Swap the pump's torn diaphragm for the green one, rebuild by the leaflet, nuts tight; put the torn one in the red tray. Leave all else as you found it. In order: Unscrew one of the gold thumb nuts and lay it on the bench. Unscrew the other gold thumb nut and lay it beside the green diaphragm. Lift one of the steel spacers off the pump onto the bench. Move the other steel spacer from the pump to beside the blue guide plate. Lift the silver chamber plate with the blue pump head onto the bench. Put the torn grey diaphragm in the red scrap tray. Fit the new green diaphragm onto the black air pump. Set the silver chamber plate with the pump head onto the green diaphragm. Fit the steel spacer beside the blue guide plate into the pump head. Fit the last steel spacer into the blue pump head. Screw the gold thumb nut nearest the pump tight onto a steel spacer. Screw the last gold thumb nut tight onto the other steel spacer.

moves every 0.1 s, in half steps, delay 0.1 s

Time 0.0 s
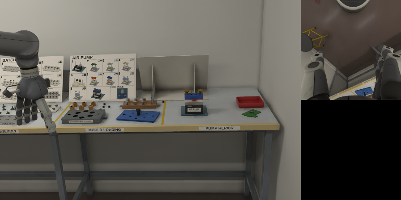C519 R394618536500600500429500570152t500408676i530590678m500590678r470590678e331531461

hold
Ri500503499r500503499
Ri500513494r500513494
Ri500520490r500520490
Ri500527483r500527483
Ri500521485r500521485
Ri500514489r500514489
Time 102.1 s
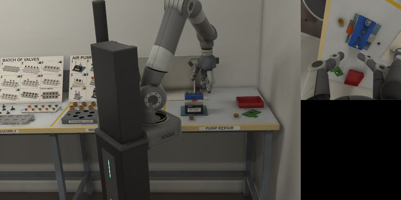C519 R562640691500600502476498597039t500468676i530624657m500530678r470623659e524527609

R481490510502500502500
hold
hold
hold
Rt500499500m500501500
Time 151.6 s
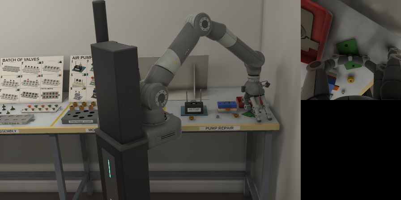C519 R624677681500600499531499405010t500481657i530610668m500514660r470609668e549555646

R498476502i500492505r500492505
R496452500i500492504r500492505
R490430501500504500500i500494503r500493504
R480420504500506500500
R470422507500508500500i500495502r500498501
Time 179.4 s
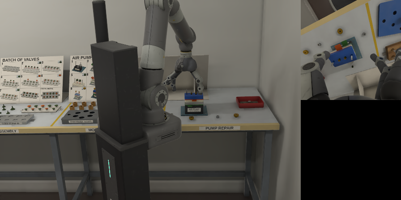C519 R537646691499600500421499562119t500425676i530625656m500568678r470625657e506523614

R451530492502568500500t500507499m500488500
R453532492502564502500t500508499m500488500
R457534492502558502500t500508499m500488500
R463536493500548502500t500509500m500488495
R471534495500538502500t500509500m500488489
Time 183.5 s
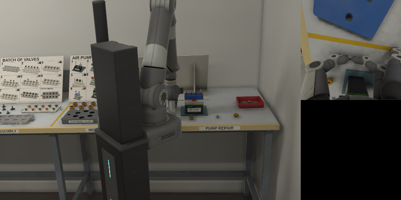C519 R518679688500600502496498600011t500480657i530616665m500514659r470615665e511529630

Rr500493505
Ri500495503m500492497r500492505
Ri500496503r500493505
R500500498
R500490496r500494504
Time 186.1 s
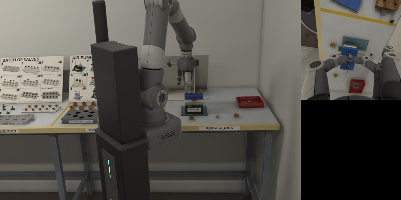C519 R540645695499600503496497600010t500481657i530603673m500514659r470602674e507524615

R500510500
R500510500
R500510500
R500510500
R500510500
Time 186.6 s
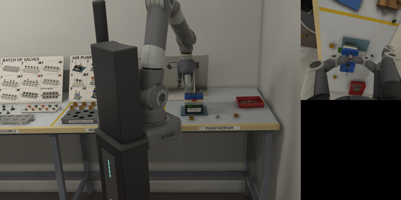C519 R540648694499600502496498600010t500481657i530603673m500514660r470602674e508524617

R500512500
R500512500
R500510500
R500508500
hold
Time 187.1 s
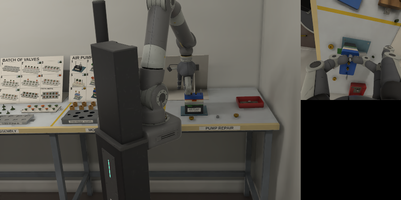C519 R540650694499600503496497600010t500481657i530603673m500514660r470602674e509525618

hold
hold
R500504500
R500510500t500504498i500504498m500494497r500499500
Rt500501499i500501499m500498499
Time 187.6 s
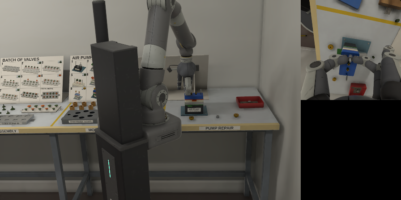C519 R540652694499600503496497600010t500481657i530603673m500514660r470601674e510525618

Rt500499500i500499500m500501500r500501500
R500500500t500498500i500499501m500502500
Rt500497500i500496502m500503500
Rt500495500m500504500
Rt500493501i500511493m500507500r500507495
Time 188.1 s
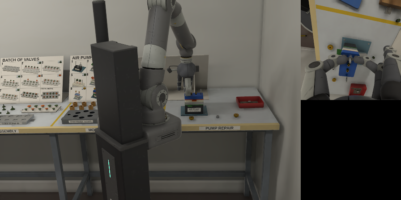C519 R540652694499600503496497600017t500477657i530600675m500518660r470603674e510525619

Rt500497500i500516490r500516489
Ri500518487r500515489
Ri500512491m500501500r500513489
Ri500509492r500509493
Ri500505496r500510492
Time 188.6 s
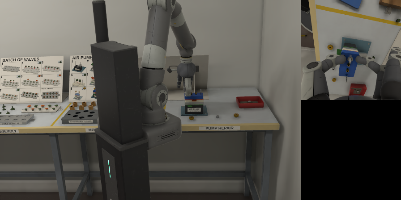C519 R540652694499600503496497600026t500474657i530620661m500523660r470618663e510525619

Ri500504496r500505496
Rr500502498
hold
R500498500
R500484500r500501499
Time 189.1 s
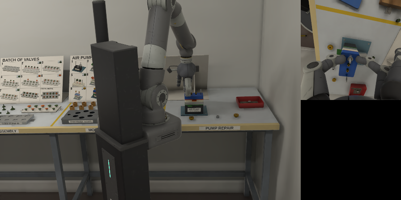C519 R540652694499600503496497600026t500474657i530624657m500523660r470624658e510525619

R500468500
R504448498
R511438493500502500500
R529450483500506500500
R546474474498508500500
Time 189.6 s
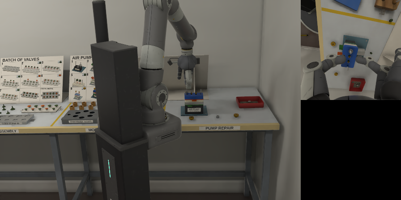C519 R543639693500600503498497600026t500474657i530624657m500523660r470625657e505523612

R565502466498512500500
R579522459500516500500
R582534453500516500500
R580536453500516500500
R573542457500514500500
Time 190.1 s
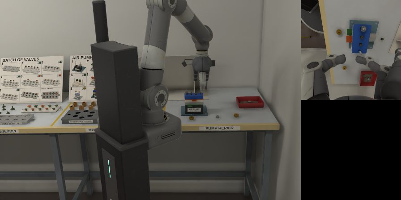C519 R563644682500600503512497599026t500474657i530624657m500523660r470625657e511524613

R565548464500512500500
R554558471500510498500
R542566476500508498500e537516529
R528572481500506498500e537518531
R515572491
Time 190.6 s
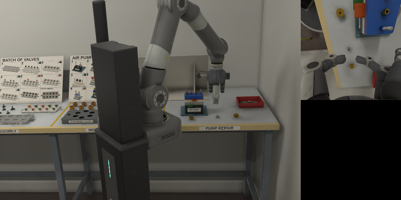C519 R577661674499600502521498598026t500474657i530624657m500523660r470625657e523528620

R508560495
R502540498
R498520500
R498506500
hold
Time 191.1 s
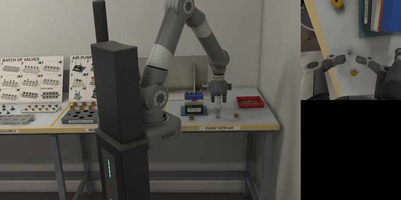C519 R578671673500600502521498598026t500474657i530624657m500523660r470625657e528531624

hold
R498512498
R498526496
R498530498
R500524498
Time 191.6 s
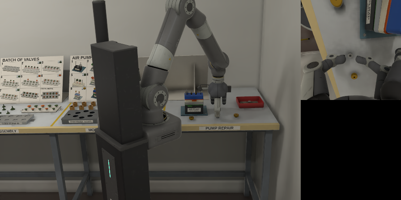C519 R578675673500600503521497598026t500474657i530624657m500523660r470625657e530533625

R500520498
R500516500
hold
hold
hold
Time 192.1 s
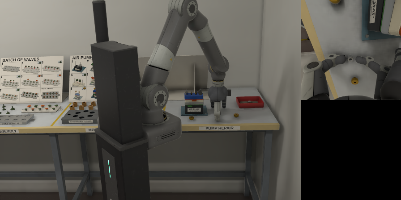C519 R577679673500600503521497598026t500474657i530624657m500523660r470625657e532534627

Rt500505500m500495500
hold
Rm500495500
Rt500503500m500495500
Rt500503500m500495500
Rt500503500m500495500
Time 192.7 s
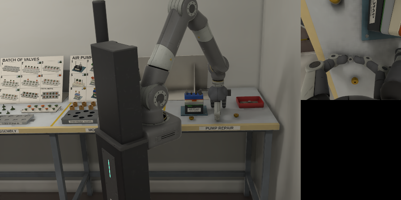C519 R577679673500600503521497598014t500479658i530624657m500517660r470625657e532534627

Rt500499500m500499499
Rt500501498i500497503m500496497r500497503
Rt500504497i500493505m500492495r500493506
Rt500505497i500493506r500493506
Rt500506498i500492506m500492497r500492506
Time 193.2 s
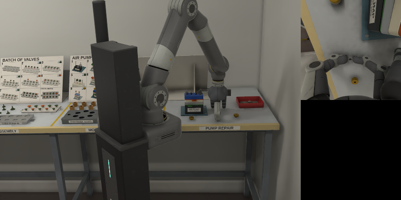C519 R577679673500600503521497598011t500480657i530619661m500514659r470620661e532534627

Ri500492506r500492506
Ri500492505m500492497r500492506
Ri500492505m500491496r500492505
Ri500492505r500492505
R500494498i500492505r500492505
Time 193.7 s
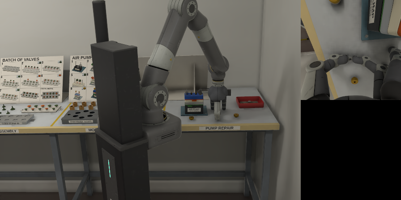C519 R577678673500600503521497598010t500480657i530610667m500514659r470611668e531534626

R500480498i500492505r500492505
R498458502i500492505r500492505
R493434509i500492504r500494503
R483422518t500506497i500492504r500496502
R473422531
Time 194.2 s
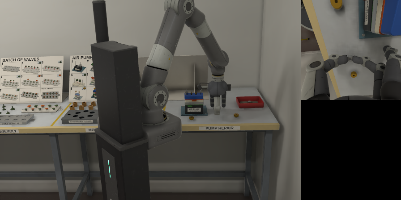C519 R576667674501600503521497598010t500480657i530598674m500514659r470600674e524529621

R462424542r500497501
R456426548
R452428548r500497501
R454430550r500497501
R458444544
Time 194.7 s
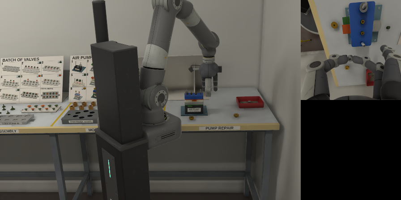C519 R565647686501600503521497598010t500481657i530595676m500514659r470596676e513525617

R467468535
R480494522
R491514511
R496518502
R500510500
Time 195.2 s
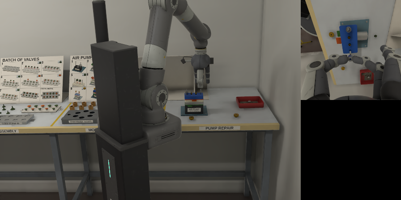C519 R559642693500600502521498598010t500481657i530595676m500514659r470594676e512525618

hold
hold
hold
R500504500
R500510502
R500512502
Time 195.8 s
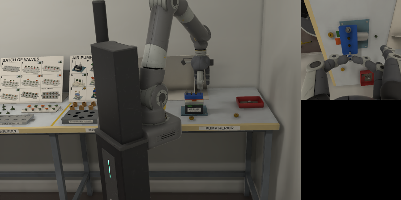C519 R559644693500600503521497598010t500481657i530595676m500514659r470594676e512525619

R500512500
R500510500
R500512500
R500512500
R500510500
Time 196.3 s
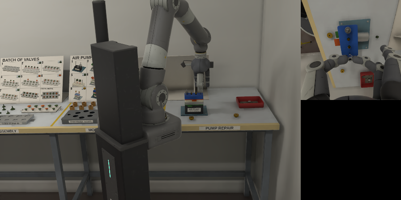C519 R558647693500600502521498598010t500481657i530595676m500514659r470594676e514526620

R500510500
R500512500
R500512500
R500510500
R500506500
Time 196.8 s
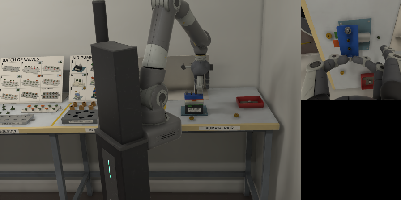C519 R558650693500600503521497598010t500481657i530595676m500514659r470594676e515526621

hold
hold
R502504500
R502510500t500504498m500494497
Rt500501499m500498499
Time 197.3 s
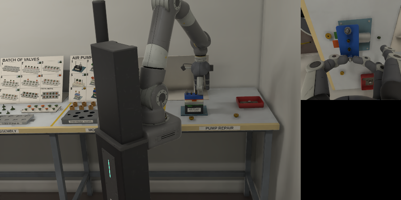C519 R558651693500600503521497598010t500481657i530595676m500514659r470594676e515527622

R500502500t500499500m500501500
Rt500498500m500502500
Rt500497500m500503500
Rt500495500m500504500
Rt500494500i500515492m500507500r500514493
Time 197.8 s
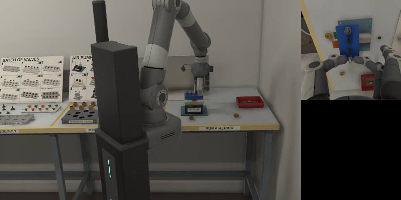C519 R558652693500600503521497598016t500478657i530595676m500517660r470594676e515527622

Rt500497501i500520489r500517491
Ri500523486r500517490
Ri500515489r500516489
Ri500510492r500513490
Ri500506495r500510492
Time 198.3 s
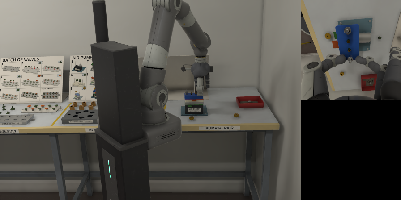C519 R558652693500600503521497598026t500474658i530620661m500523660r470617663e515527622

hold
Ri500501499
hold
R500498500
R500488500i500502498
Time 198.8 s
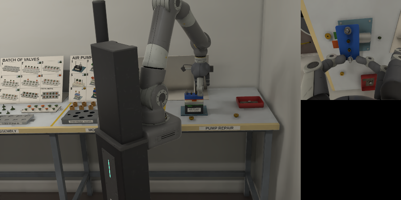C519 R558652693500600503521497598026t500474658i530623659m500524660r470624657e515527622

R500474500
R500456500
R500444500
R500450502
R500466500
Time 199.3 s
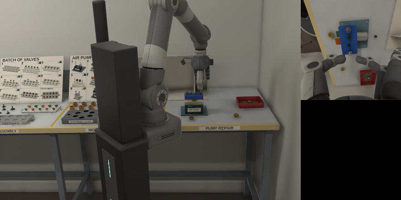C519 R558640693500600503521497598026t500474658i530623659m500524660r470624657e511525618

R502484500
hold
hold
hold
hold
Rt500493508m500508508
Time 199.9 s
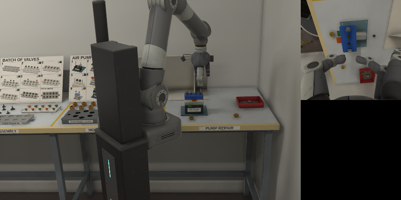C519 R559638693500600503521497598026t500474658i530623659m500524660r470624657e511525617

Rt500475518m500528518
Rt500450520m500551519
Rt500448511m500555508
Rt500462502m500537500
Rt500476496m500518497
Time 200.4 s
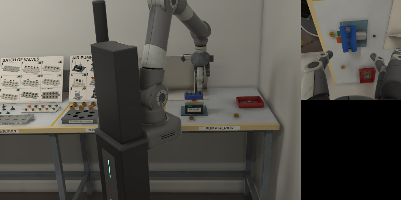C519 R559638693500600503521497598141t500420679i530623659m500584679r470624657e511525617

hold
hold
R493502493500482500500t500502499i500502498m500496500
R488504483498462500500t500511499m500488500
R481504472498440500500m500488500
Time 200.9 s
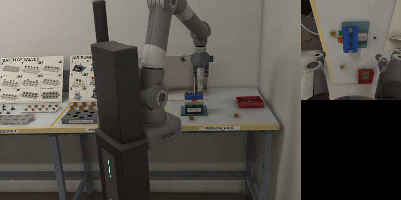C519 R557639691500600502507498600147t500414677i530622659m500584679r470624657e510524616

R475506462500422500500t500510499m500489499
R470508458500412500500t500508500m500489500
R470510458498412500500t500507500m500489500
R475514462498418500500t500506500m500488500
R475518466498424500500t500507500m500489500
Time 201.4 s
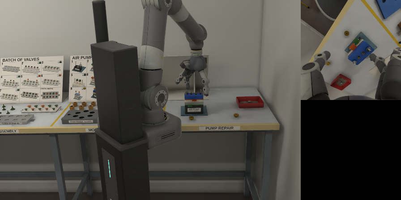C519 R550641681499600501433498575117t500426676i530622660m500566678r470624657e504522608

R477526468498434500500t500507499m500488500
R482532474498442498500t500508500m500488500
R486532477498454500500t500508500m500488500
R488532483500466500500t500509500m500488500
R491532487500474500500t500509500m500488500
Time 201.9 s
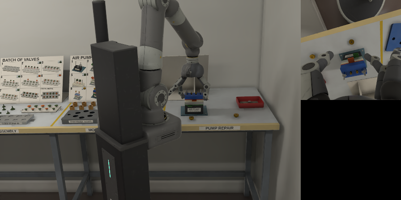C519 R545650674499600500405499532088t500437676i530622660m500548678r470624657e502522607

R491534489500478500500t500510500m500488500
R493536493500482500500t500510500m500488500
R495540494500486500500t500510500m500488500
R495542494500490500500t500511500m500495500
R497544494500492500500t500512500m500495500
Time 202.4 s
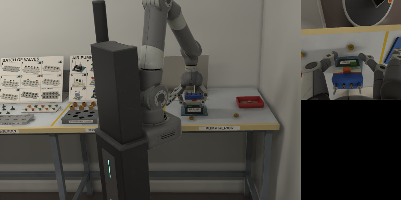C519 R543660671499600499401499516057t500451676i530622660m500531678r470624657e507523611

R498540496t500512500
R500532500t500512500
R500518500t500504500
Rt500503499i500502498m500494499r500498501
Rt500504500i500503497m500499500r500500499
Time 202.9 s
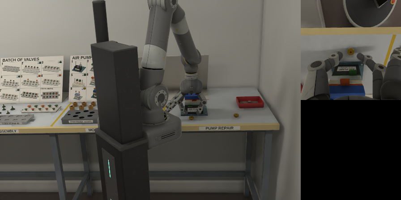C519 R543667671499600499401499515041t500463676i530622660m500527678r470624658e511524615

Rt500506500m500501500r500501499
R500502500t500505500
R500512500t500502499i500503497m500497499r500500501
R500522500t500502500i500505496m500501500r500500501
R500524500t500501500
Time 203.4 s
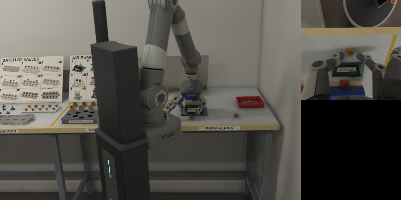C519 R543670671499600499401499515034t500468676i530622660m500526677r470625657e512525617

R500520500i500503497
R500516498r500501499
R500514500r500502498
R500508500
hold
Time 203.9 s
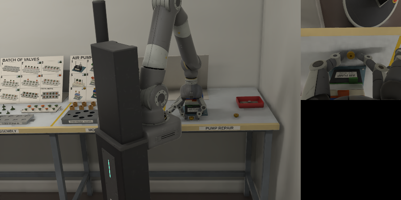C519 R543674671499600499401499515036t500469676i530625657m500528678r470623659e515526619

Rr500503497
Rt500504500m500496500r500502498
Rt500505500
Rm500496500
Rt500505500m500496500r500503497
Rt500505500m500496500
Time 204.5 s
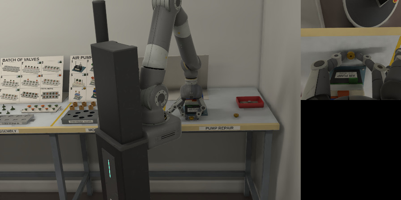C519 R543674671499600499401499515028t500473676i530625657m500524678r470621660e515526619

Rm500496500
Rt500501500m500501500
Rt500508497i500497503m500487495r500502498
Rt500517493i500493506m500474488r500499501
Rt500524489i500493506m500464482r500495504
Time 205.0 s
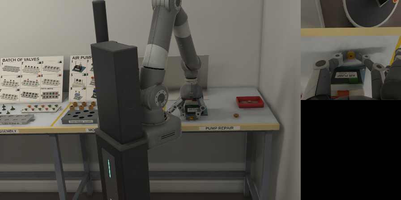C519 R543674671499600499401499515021t500477675i530624658m500521677r470620661e515526619

Rt500523490i500492506m500466483r500493506
Ri500492506m500466484r500492506
Ri500492506r500493505
Ri500492505
Ri500492505r500499501
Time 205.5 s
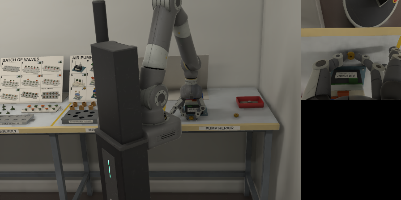C519 R543674671499600499401499515019t500478675i530611668m500520677r470608670e515526619

R500496500i500492505
R500484500i500492505
R500468500
R500444502
R499424506
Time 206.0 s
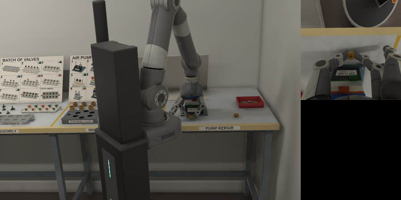C519 R543669671499600499401499515019t500478675i530600675m500520677r470608670e510524615

R497414516
R497416528
R496422543
R493426553
R492432563
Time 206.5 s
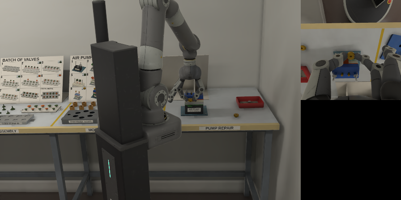C519 R542647679499600500401500515019t500478675i530599675m500520677r470608670e502522608

R490440569
R491462561500500500500
R494486545
R496506524
R499518508
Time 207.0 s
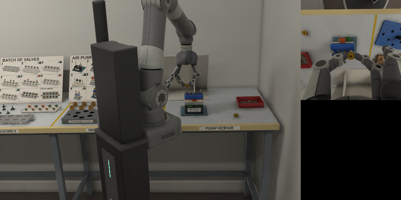C519 R540636693500600499401500515019t500478675i530599675m500520677r470608670e505523613

R500516500
R500504500
hold
hold
R500500500
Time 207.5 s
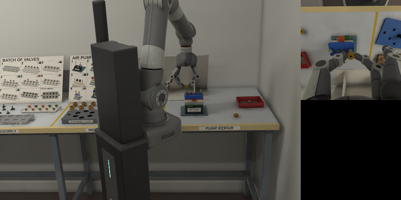C519 R540638694499600500401500515019t500478675i530599675m500520677r470608670e506523614

R500504500
R500508498
R500508498
R500508498
R500510500
R500510500
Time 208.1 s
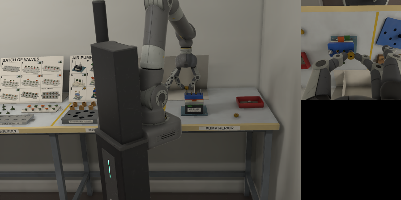C519 R540640694499600500401500515019t500478675i530599675m500520677r470608670e507523615

R500510500
R500508500
R500508500
R500508500
hold
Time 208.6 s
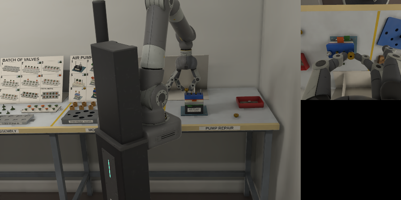C519 R540643694499600499401500515019t500478675i530599675m500520677r470608670e508524616

hold
R500500500500514500500
R500500500500534500500
R500500500500562498500
R500500500500586498500
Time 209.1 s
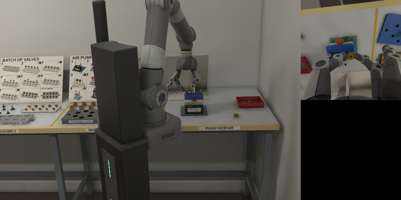C519 R540643694499600500405499532019t500478675i530599675m500520677r470608670e507524616

R500500500500596500500
R500500500500598500500
R500500500498598500500
R500500500498596500500
R500500500500596500500
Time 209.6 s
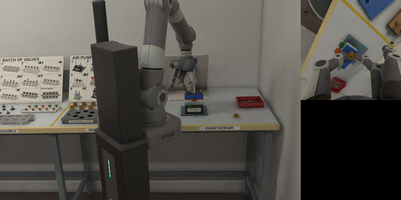C519 R540643694499600499468501595019t500478675i530599675m500520677r470608670e507524616

R500500500500596498500
R500500500500596498500
R500500500500598500500
R500500500500598500500
R500500500498598500500
